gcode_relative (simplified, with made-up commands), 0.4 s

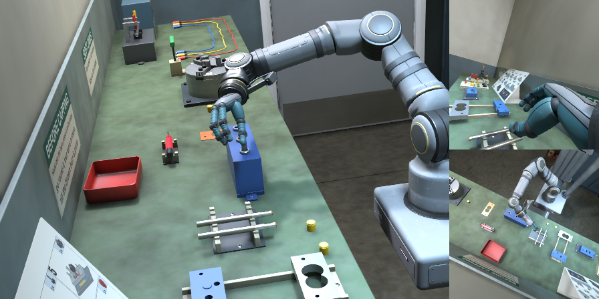R 478 -19 169, -10 71 -70, 67 57 48, 32, tips 12 16 105, 18 62 105, 3 61 106. Base. Camera 540 1124 685, -3 -90 -42, -99 9 -11

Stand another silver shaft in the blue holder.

G91 G1 X12.6 Y38.6 Z-33.1 A-21.0 B-6.5 C20.2 S32.4
